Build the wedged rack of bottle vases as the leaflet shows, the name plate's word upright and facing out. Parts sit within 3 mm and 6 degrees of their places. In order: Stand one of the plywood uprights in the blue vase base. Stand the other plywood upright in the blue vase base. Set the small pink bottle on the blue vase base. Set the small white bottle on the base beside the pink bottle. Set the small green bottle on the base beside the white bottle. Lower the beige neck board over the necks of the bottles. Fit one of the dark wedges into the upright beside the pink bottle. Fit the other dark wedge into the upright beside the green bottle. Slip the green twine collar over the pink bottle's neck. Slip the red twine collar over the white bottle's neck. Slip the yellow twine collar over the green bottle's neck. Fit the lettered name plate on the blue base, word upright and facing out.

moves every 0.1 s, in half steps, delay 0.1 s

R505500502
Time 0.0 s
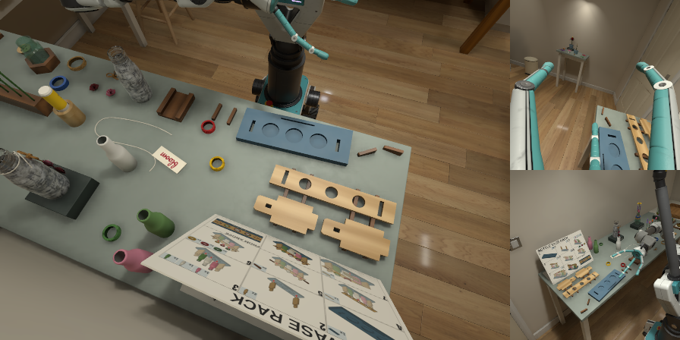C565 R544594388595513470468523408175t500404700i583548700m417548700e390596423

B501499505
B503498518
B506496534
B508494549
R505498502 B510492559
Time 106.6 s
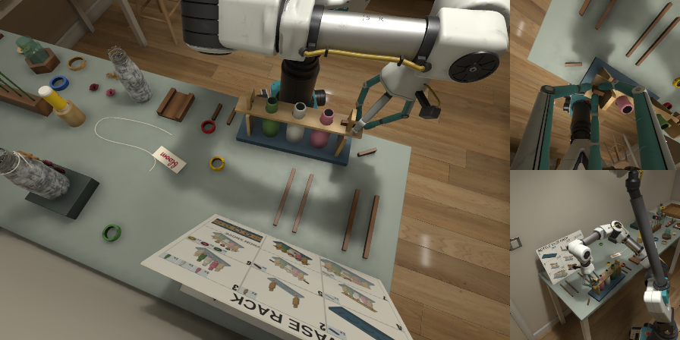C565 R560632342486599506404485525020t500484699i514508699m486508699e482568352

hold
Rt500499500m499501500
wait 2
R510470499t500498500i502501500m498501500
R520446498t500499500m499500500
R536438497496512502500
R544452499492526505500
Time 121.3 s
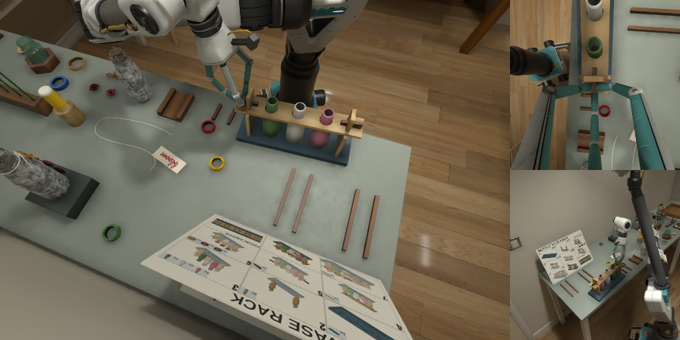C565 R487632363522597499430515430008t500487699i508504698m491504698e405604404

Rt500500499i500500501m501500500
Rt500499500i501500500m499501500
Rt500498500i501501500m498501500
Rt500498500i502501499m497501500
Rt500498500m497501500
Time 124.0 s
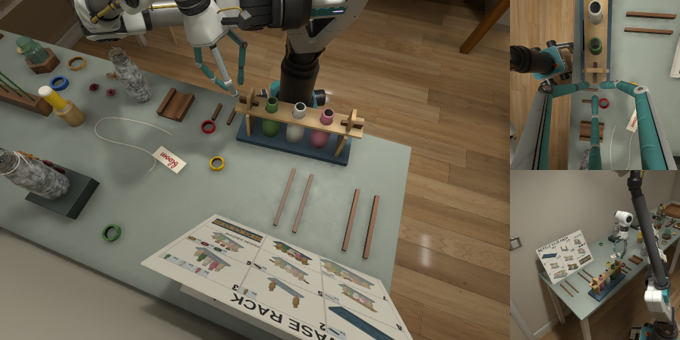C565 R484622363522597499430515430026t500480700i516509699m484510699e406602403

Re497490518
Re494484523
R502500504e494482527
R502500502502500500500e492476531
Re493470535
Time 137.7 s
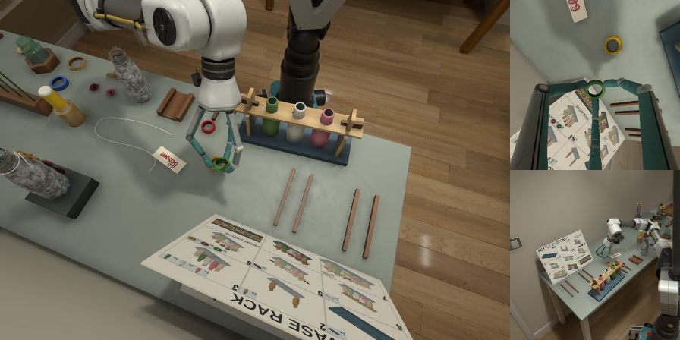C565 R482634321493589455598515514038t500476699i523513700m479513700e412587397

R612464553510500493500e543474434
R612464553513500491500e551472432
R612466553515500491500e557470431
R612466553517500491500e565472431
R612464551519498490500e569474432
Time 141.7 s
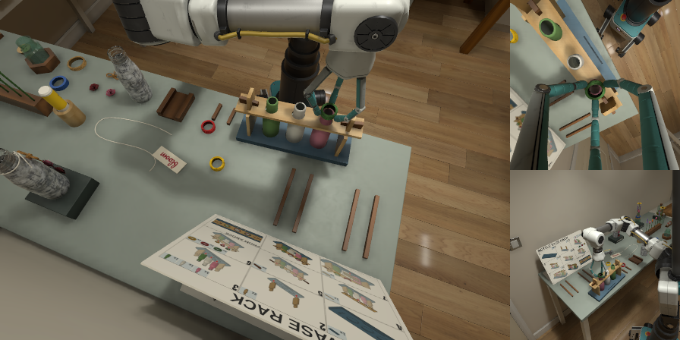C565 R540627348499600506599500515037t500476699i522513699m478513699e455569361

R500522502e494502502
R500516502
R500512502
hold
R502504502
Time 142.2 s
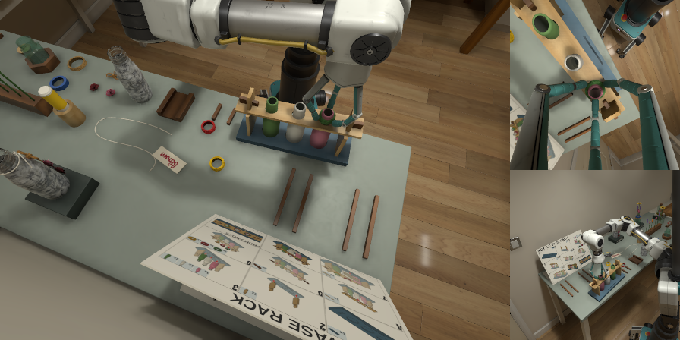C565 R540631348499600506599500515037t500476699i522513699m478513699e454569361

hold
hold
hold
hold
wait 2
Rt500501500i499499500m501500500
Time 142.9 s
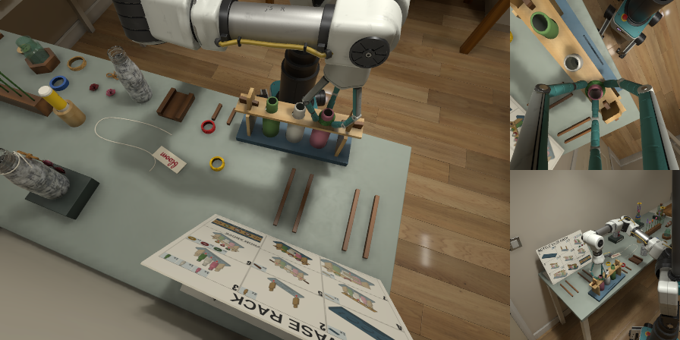C565 R540631348499600506599500515038t500476699i522513699m478513699e454569361

Rt500501500i499500500m500500501
Rt500499500i501501500m499500500
Rt500498500i502501500m499500500
Rt500497500i502501500m498501499
Rt500497500i503501500m497501500
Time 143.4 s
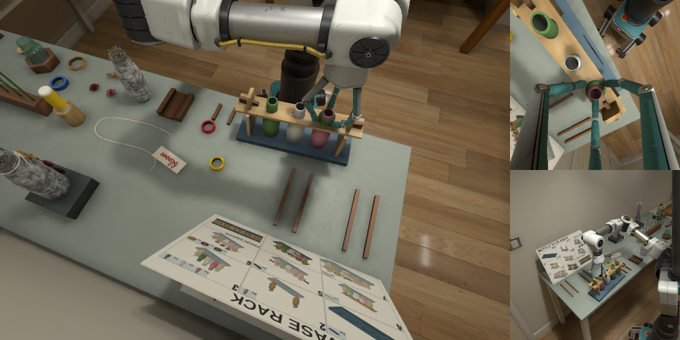C565 R540631348499600506599500515042t500473700i524515699m477514700e454569361

Rt500494500i504502500m496502500
hold
Rm498501500
hold
Rm499500500
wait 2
R502468502
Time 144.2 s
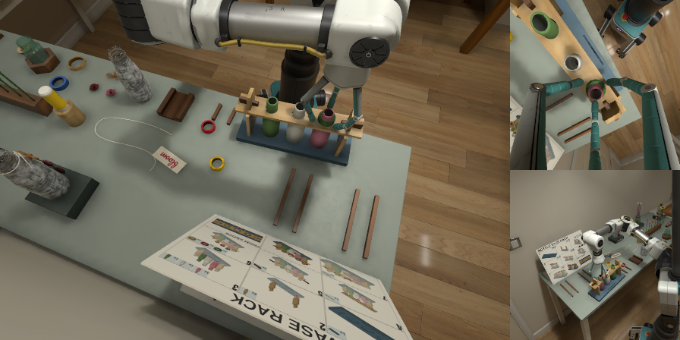C565 R540631348499600506599500515052t500467700i528517699m472516700e454569361

R496438504t500499500i501500500m499501500
R467422509e472460528
R431428517498504500500e438456549
R397442522498506500500
R380452525498506500500e398488576
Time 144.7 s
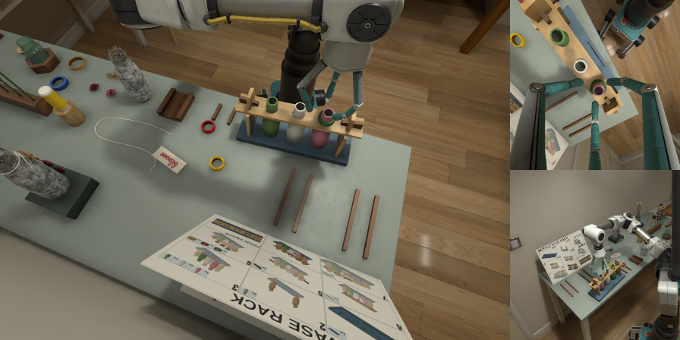C565 R533619349499600505599500513054t500467700i529517699m471517700e446562368

R372466526498506500500e396494586
R370476526498506502500e397502592
R368484528498506502500e399518594
R370494530498506502500
R370514528500508502500
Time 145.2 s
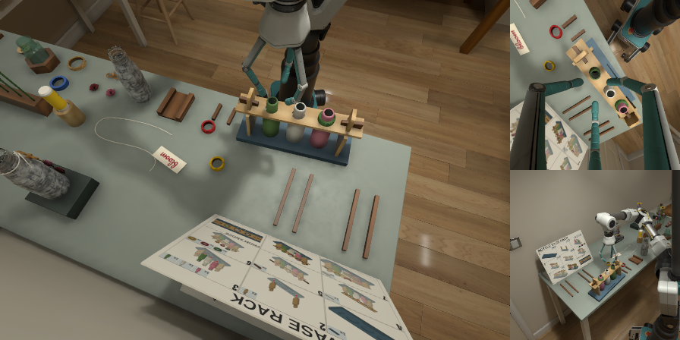C565 R504613354500600503600500509054t500467700i529517699m471517700e423564388

R376534526500508502500
R385560523498508500500
R399580522498506500500
R413596521498506502500
R423608518498506502500
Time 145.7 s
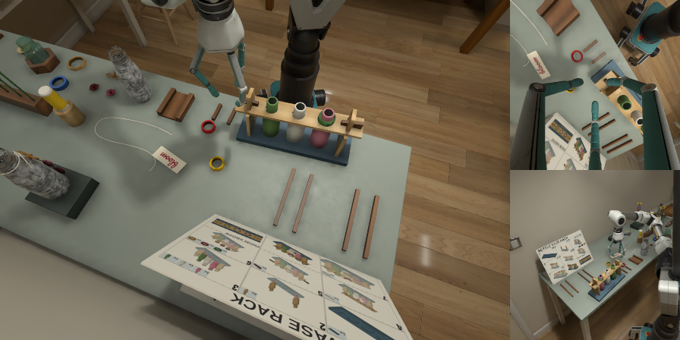C565 R478625359501600502600499503054t500467700i529517699m471517700e407579408

R431612515496508502500
R433610515
R443596514498506500500
R455576512498504500500
R473544508
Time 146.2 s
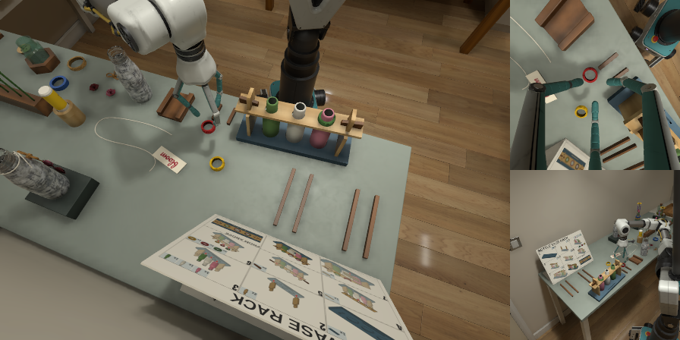C565 R463648362500600501600500499054t500467700i529517699m471517700e401590424

hold
R498504502
hold
R502498502
hold
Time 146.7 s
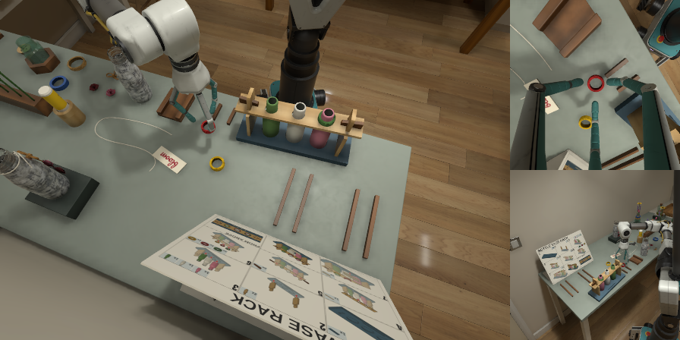C565 R460653362500600500600500498054t500467700i529517699m471517700e400592427

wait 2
R504516504
R506534506
R506546506
R504544504
R502528502
R500516502
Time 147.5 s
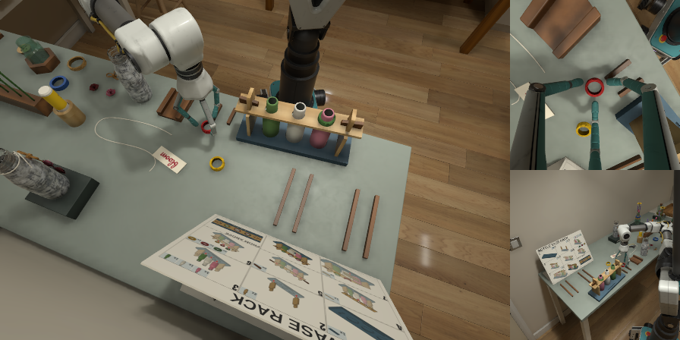C565 R461659363500600500600500498053t500467700i528516698m471517700e400592427

Rt500501500i502502502m501499500
Rt500503499i500501502m503498499
R500512500498502502500
hold
Ri499501502
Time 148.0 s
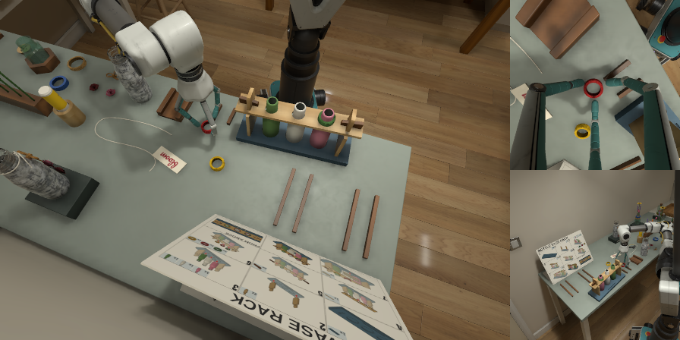C565 R461660363501600501600499498049t500469699i527515696m474515699e400593427

hold
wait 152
R502480500494500502500
R506450500490498503500
R518424503476496504500
R533410507466496505500t500501500m501499500
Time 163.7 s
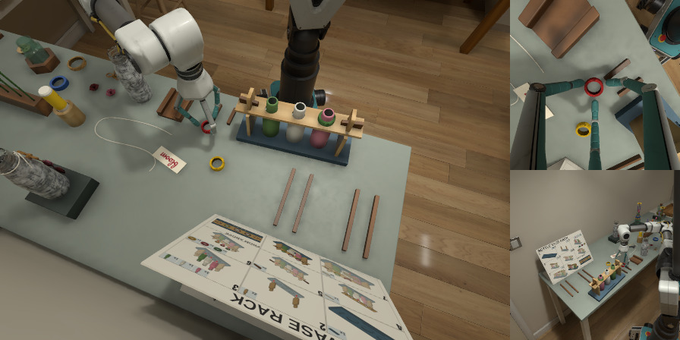C565 R462656362500600498600500498048t500469699i527516698m474515699e400592428

R543404507458494505500t500500501i500500501m500500501
R546402504456494505500t500503501i498498501m503498501
R548396504458492505500t500504501i497498501
R552392504460490505500t500505500i496498500m504498500
R560392499468490504500t500506500i496498500m505498500
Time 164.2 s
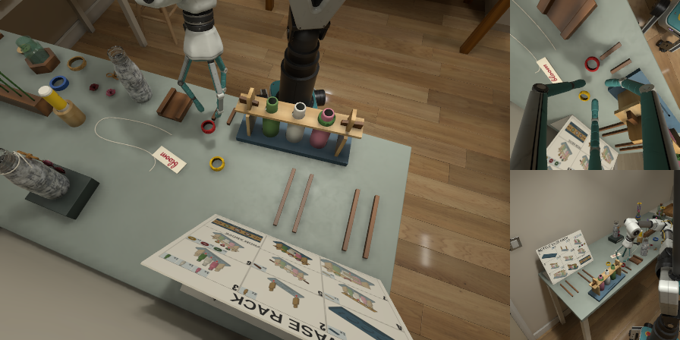C565 R470634361497595468600504502042t500473700i524514699m477513700e400589428

R568398497476490504500t500506500i496497500m504498500e518450446
R584414492488488501500t500505500i496497500m504497500e528434424
R599434488496486500500t500506500i496497500m504497500e541422411
R613460485508486499500t500506500i496498500m504497500e554424394
R621482481516486497500t500506500i496498500m504498500e566430393
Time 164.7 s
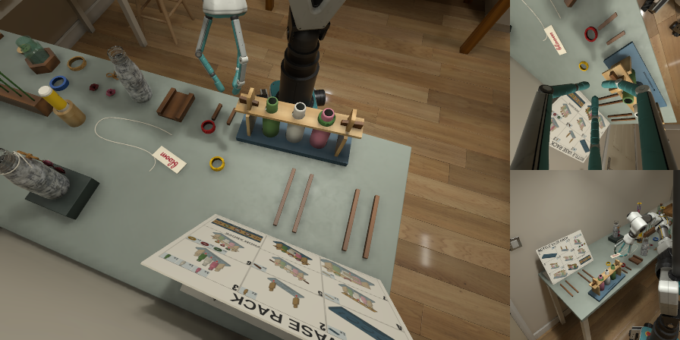C565 R487615358499589455599506511025t500483700i518510699m484509699e408573409

R625498478528488494500t500506500i496498500m504498500e572446390
R623506476533488491500t500506500i496498500m504498500e576462396
R617512477537486491500t500506500i496498500m504498500e575478404
R607518480537488491500t500506500i496498500m504498500e572492414
R581530484529490492500t500506500i496498500m504498500e551504440
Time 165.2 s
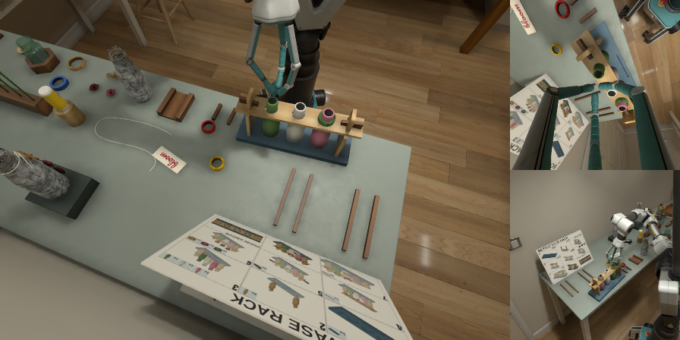C565 R514616355506597477598499521009t500493700i512507699m490506699e426563385

R553536490518494495500i496498500m504497500e527516462
R526528498i496497500m504497500
Ri496497500m505497500
Ri496497500m505497499
Ri495497500
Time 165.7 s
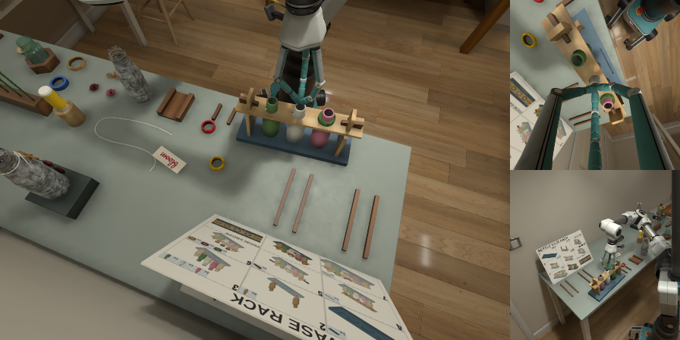C565 R523622354510599488597493524000t500496700i507504700m494504701e431564380

Rt500504498i496498498m505497498
Rt500504498
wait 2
R468486506500492502500t500503499i497498499
R437474511502484504500t500495500i503501500m498501499
R419470514502480504500t500481500i514508500m486508499
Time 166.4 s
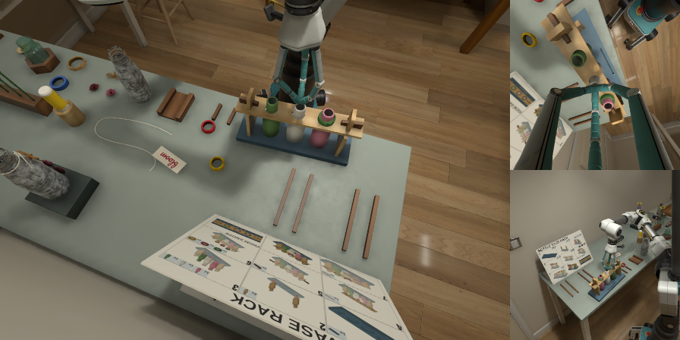C565 R520621354509599488596494526000t500496700i506504700m494504700e427566383

R423474514502480504500t500479500i521512500m478512500
R431480511500482504500t500478500i518510500m481511500
R435482511500482504500
R435484511500482506500i503502500
R433488511502484506500
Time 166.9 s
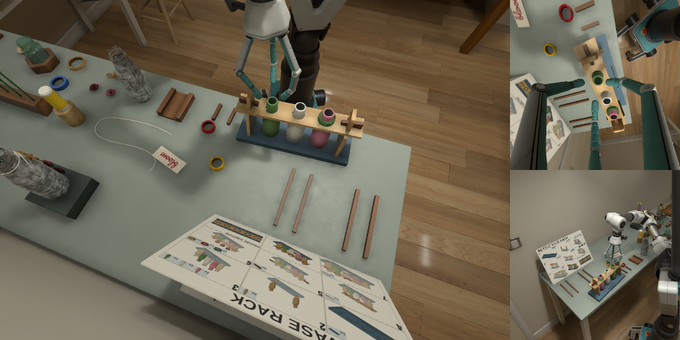C565 R503616356509599490592496540053t500467700i528516700m472517700e417571393

R433490511502484506500e466520549
R433492513502484504500
R433494513500484504500
R435500511502482504500
R435504509502482504500
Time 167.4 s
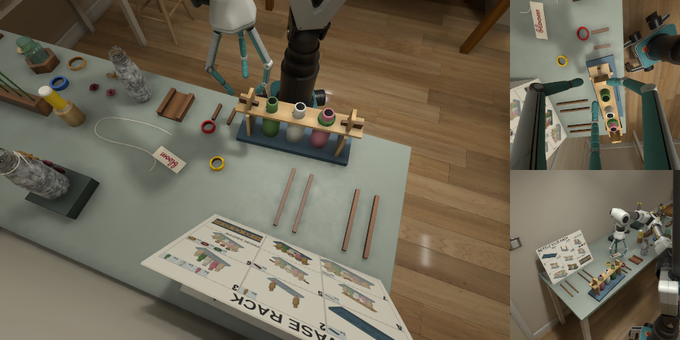C565 R488615359507599493586498551054t500466700i528516700m471517700e410576404

R433508511502482506500
R419528514502474506500
R409556515503466508500
R417590514505462508500
R437612511505462508500
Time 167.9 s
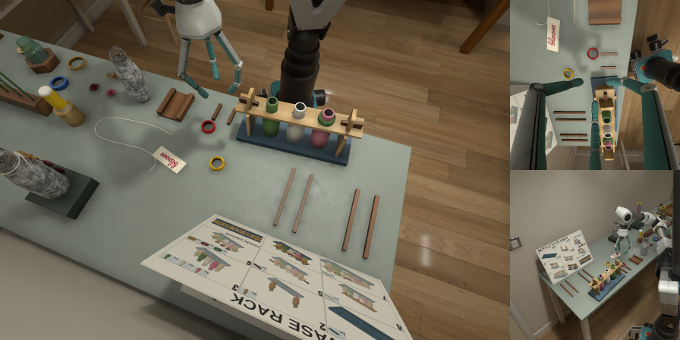C565 R470622361505600496575499567054t500466700i528516700m471517700e403585417

R460626507505464508500
R474628506502466506500
R484614505502472504500
R488588505502478504500
R494552502500486502500
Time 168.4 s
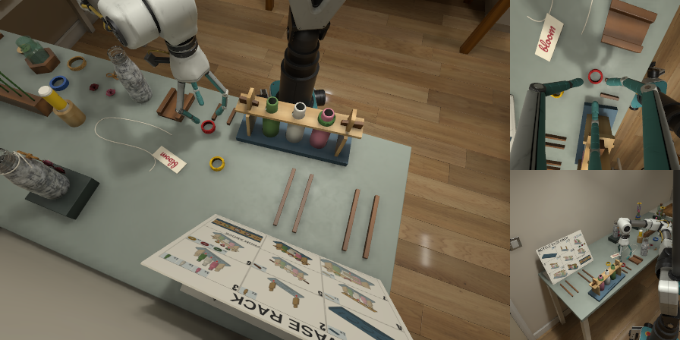C565 R462648362501600500556499583054t500466700i528516700m471517700e401592425

R498522502
hold
hold
hold
hold
R502498502
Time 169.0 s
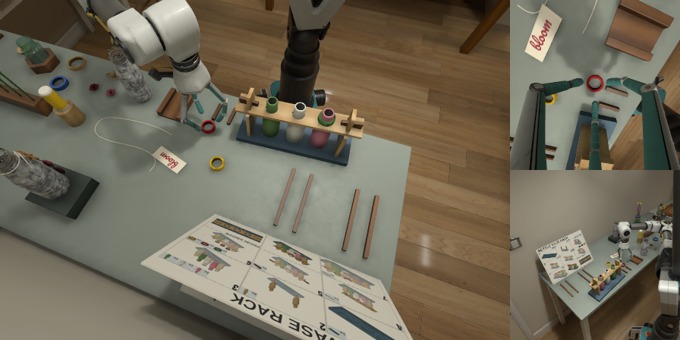C565 R461653362500600500552500586054t500466700i528516700m471517700e400592427

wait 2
R502516502
R502534504500502502500
R502546504
R502544502
R502528502
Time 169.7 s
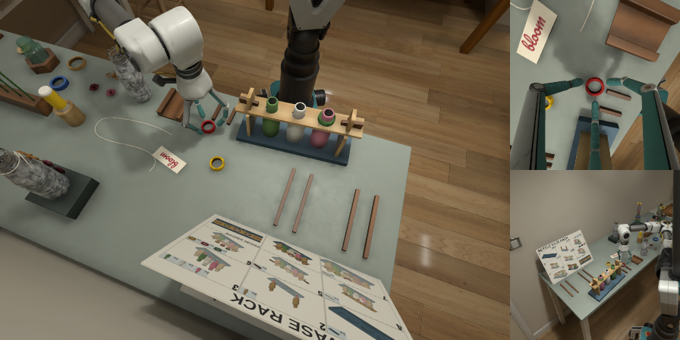C565 R461660363500600500553500585054t500466700i528516700m471517700e400593427

hold
hold
Rt500504500i497498500m503498500
Rt500503499i497498499m503498499
Rt500503499i497498499m503498499
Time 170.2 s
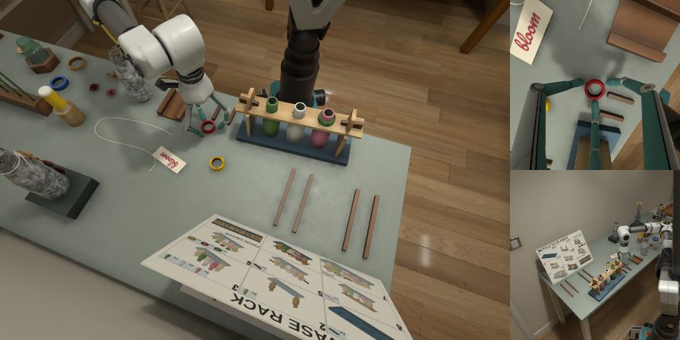C565 R461662363500600500553500585048t500469700i526515699m473515699e400593427

Rt500501500i499500500m501499500
Rt500502501i499499501m501499501
Rt500501500i498499500m502499500
Rt500502499i497498499m503498499
Rt500501500i499500500m501500500
Rt500502500i498499500m501499500
Rt500504501i497498501m503498501
Rt500505500i496498500
Rt500501500i499499500m501500500
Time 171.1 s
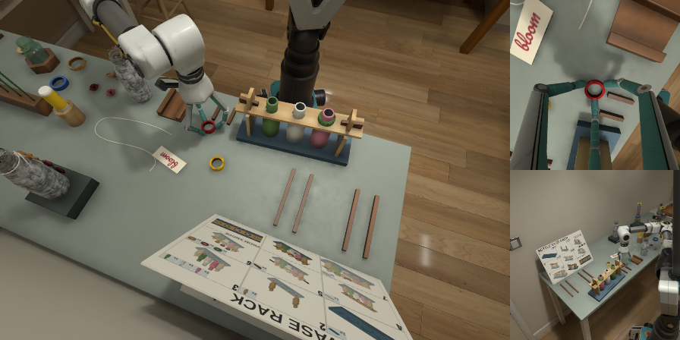C565 R461662363500600500553500585039t500474700i522513700m477513700e400593427

Rt500501499i497498499m503499499
hold
Rt500502499m502498499
Ri498499499
hold
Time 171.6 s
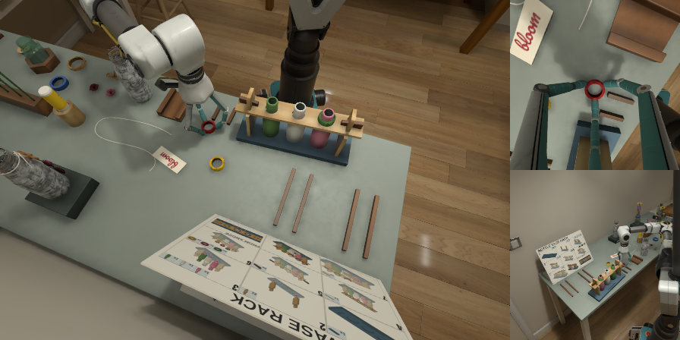C565 R461662363500600500553500585039t500474699i522513700m477513699e400593427

hold
R504468502498498500500
R510438503492498501500
R520416502480496502500
R533410505468492502500
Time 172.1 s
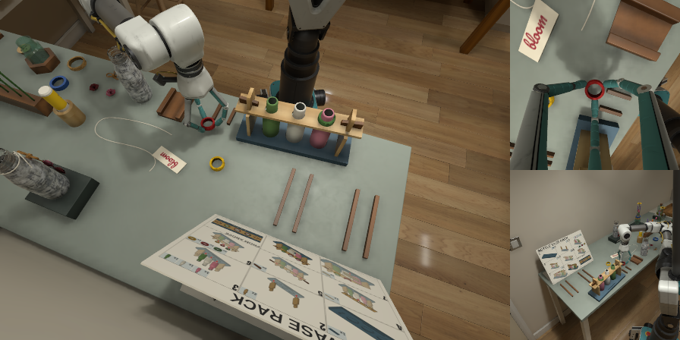C565 R462654362499600495551504586039t500474699i522513699m477513699e400593428

R540406505460490501500
R546402504458490501500
R550396504458490503500
R554392502460490505500
R560392501466490507500
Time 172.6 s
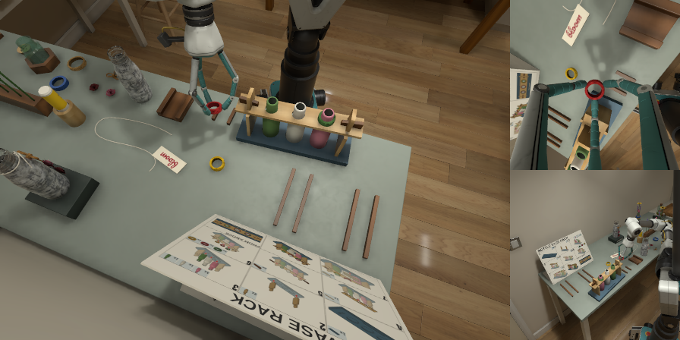C565 R472632361499594465545532584038t500474699i522513699m477513699e400590429

R568396499474490506500
R586414493485490507500e533428411
R601434488494490506500e550412390
R615460485505492508500e570404374
R621480483513492507500e586418369
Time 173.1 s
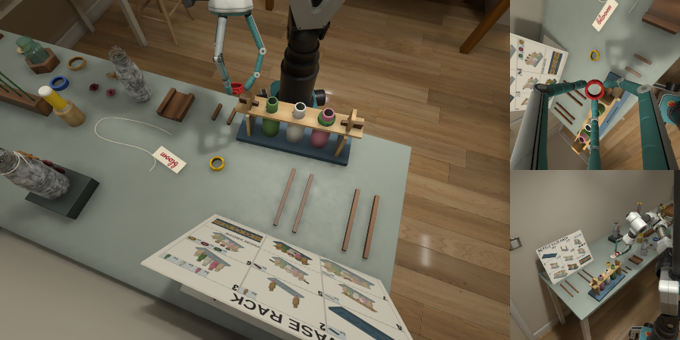C565 R490615358497589455537543583038t500474699i522513699m477513699e409574406

R625496480523492508500e598428370
R625504480529492508500
R625512480535492505500
R617518479537494505500t500501500m503500499
R591530485528494504500
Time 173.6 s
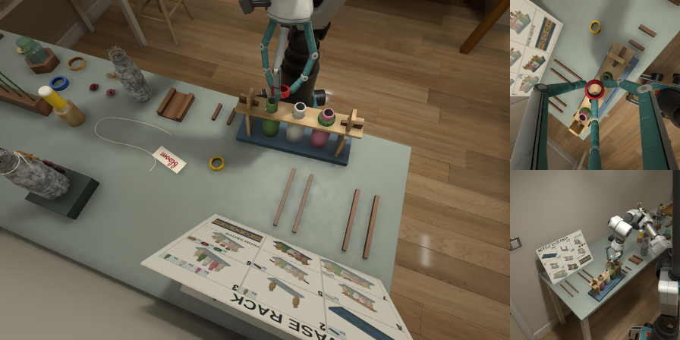C565 R517617355494597476530525592038t500474699i522513699m478513699e434561378

R560536491516496503500
R528528498m502499500
R510514501
R502504502500500498500m502498500
hold
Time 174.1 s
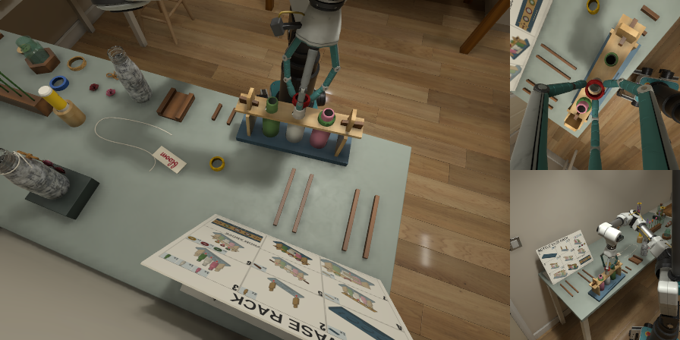C565 R524622353493598483528519594038t500474699i522513699m478513699e442562371

hold
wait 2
R502498504498500500500
R502500506496500502500
R502504506
R502506504
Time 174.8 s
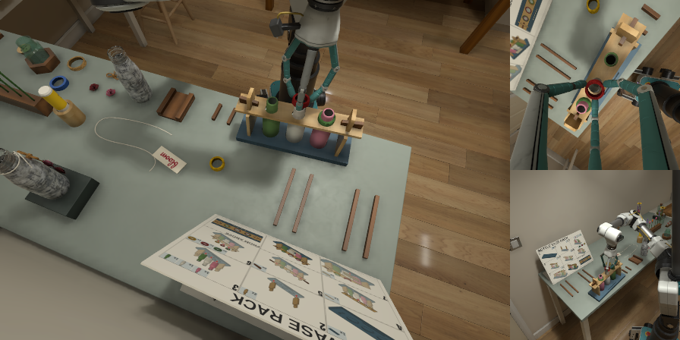C565 R524622354493598482528520594038t500474699i522513699m478513699e442562371

R502504500
R502502496
R500502494508500497500
R499502492518500495500
R497504492523500492500e482524503
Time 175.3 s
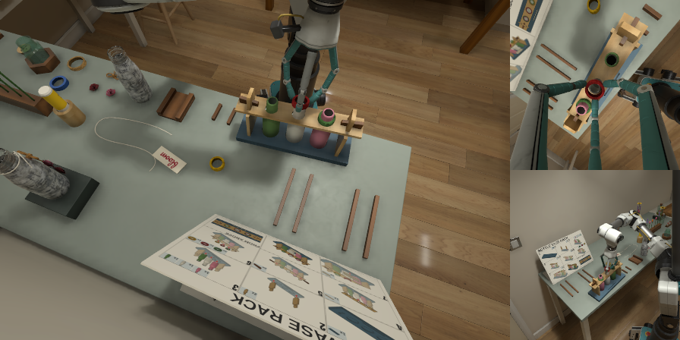C565 R524624353493598484528518594038t500474699i522513699m478513699e441564371

R500506494521500492500
R500512496516500495500
R502516500510500497500m501499499
R502522500506500500500
R502524502
